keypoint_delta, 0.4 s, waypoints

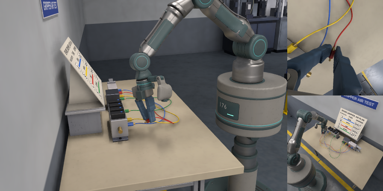R 12 480 1048, 16 98 -14, 75 -21 -63, 12. Base. Camera 554, -1 33 94, 100 4 0

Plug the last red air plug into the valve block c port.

R468512609497498486463503490 B500500500
